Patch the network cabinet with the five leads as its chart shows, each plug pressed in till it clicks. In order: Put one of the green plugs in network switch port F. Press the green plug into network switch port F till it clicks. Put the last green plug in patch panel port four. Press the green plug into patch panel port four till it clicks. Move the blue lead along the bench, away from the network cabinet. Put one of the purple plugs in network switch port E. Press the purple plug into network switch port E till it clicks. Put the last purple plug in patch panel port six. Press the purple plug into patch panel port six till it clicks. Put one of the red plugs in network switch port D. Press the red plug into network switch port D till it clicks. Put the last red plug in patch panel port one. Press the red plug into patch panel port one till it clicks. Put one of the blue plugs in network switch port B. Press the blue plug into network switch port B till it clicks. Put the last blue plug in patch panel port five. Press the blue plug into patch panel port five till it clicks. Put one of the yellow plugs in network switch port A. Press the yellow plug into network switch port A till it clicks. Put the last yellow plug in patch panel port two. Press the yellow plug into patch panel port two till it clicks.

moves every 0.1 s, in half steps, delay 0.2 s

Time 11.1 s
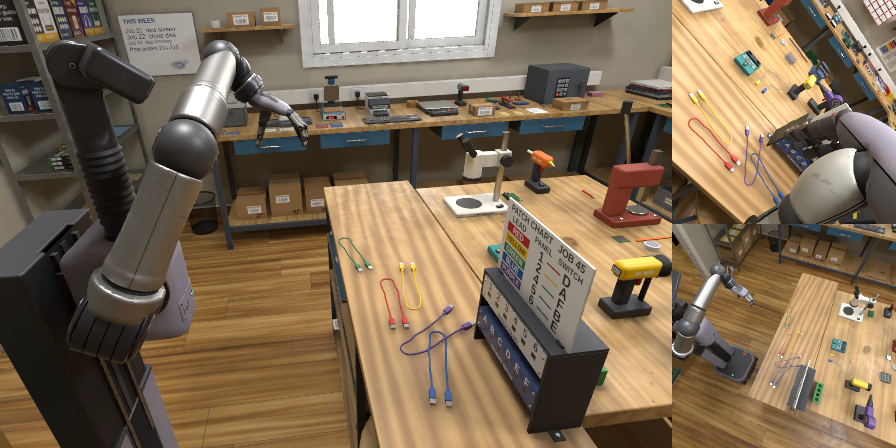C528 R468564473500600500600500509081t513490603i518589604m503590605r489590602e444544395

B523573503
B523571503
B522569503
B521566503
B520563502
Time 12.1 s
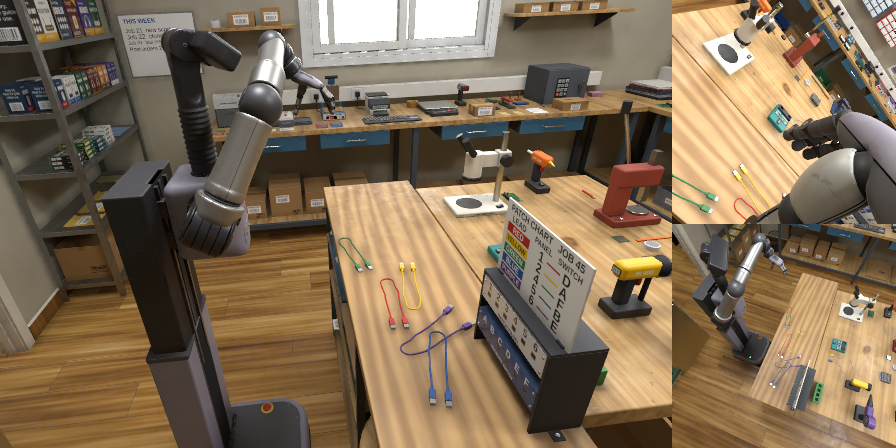C528 R482564544500600500599500511081t513490603i518589604m503590605r489590602e459544466

B508527501
B506520501
B504512500
hold
hold
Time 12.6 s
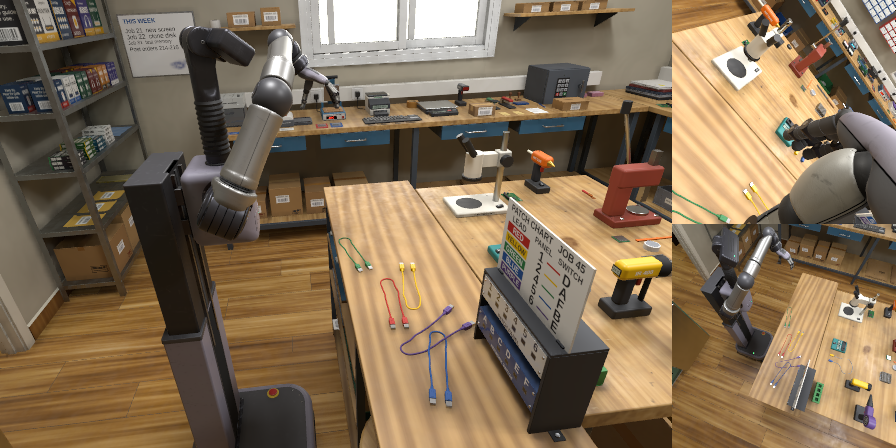C528 R485564560500600500599500511081t513490603i518589604m503590605r489590602e462544483

hold
hold
hold
hold
hold
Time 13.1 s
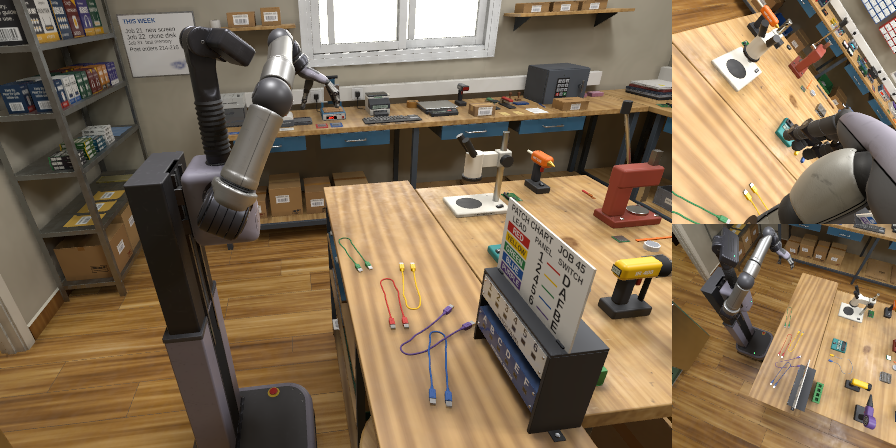C528 R485564560500600500599500511081t513490603i518589604m503590605r489590602e463544484

hold
hold
Rm500498500
Ri498500500m500483498r500489501
Ri496500500m500460486r500467495
Ri496500500m501452466r501448473
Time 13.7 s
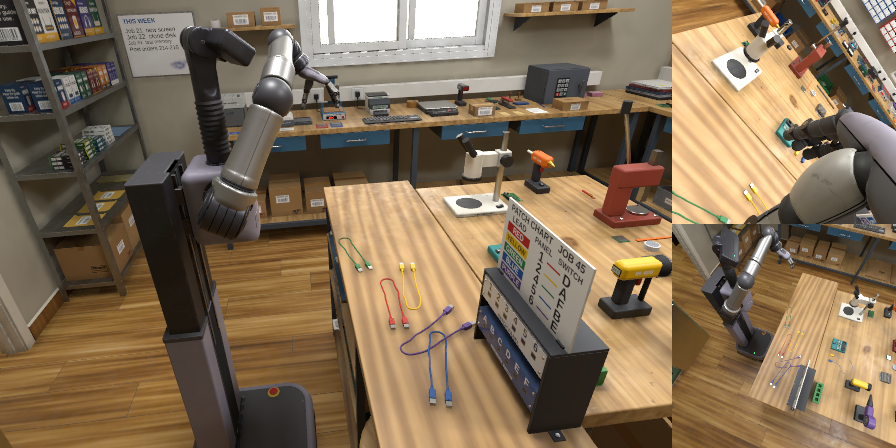C528 R485564560500600500599500511081t513490603i518589604m503589605r489590602e463544485

Ri497500500m502466461r502456458
Rm502486471r502478460
hold
hold
R504518492t500501500i500499500r500500497
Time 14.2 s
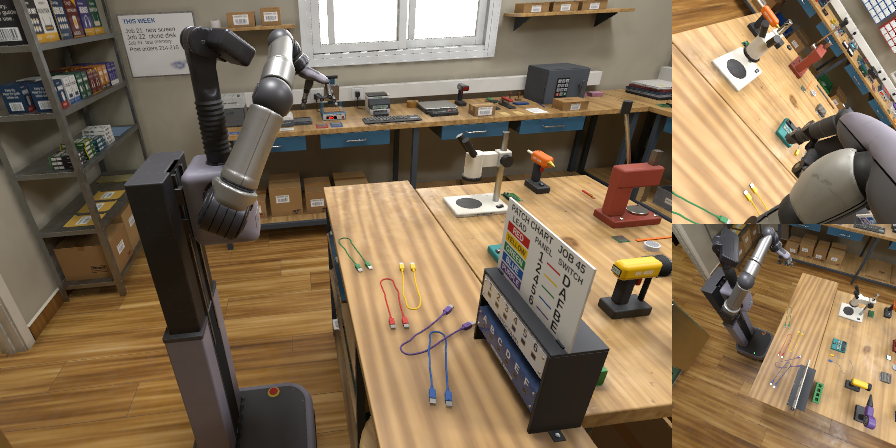C528 R485564560500600500599500511061t513490603i513589604m505537566r491534565e463544485

R508540486t500510501i500491501
R514566475500504500500t500514501i500487501
R519584470500506500500t500515501i500485501
R522604462500510500500t500512500i500487500
R525620457503512501500t500512500i500487500
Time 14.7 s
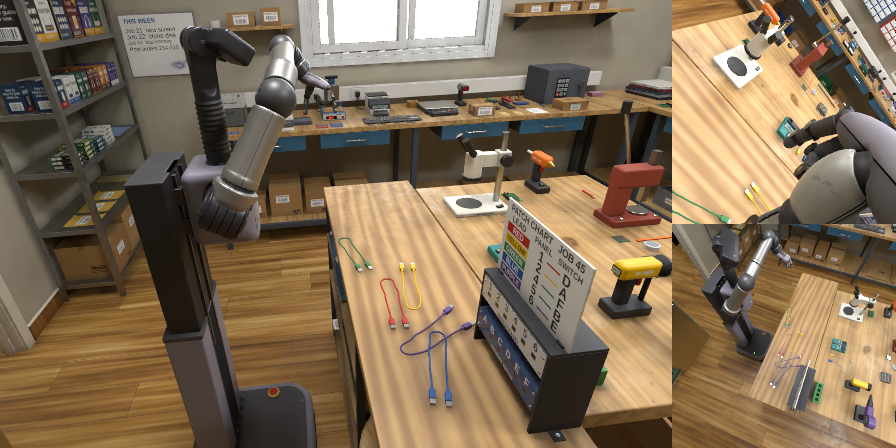C528 R486570558500600500599500511048t513498604i513580605m506537563r492534556e466544481

R528628454504518500500t500513500i500488500
R529632451507524502500t500511500i500489500
R529634451509532501500t500509500i500495500
R527634452511538500500t500502500i500496500
R525632452512550498500t500503500
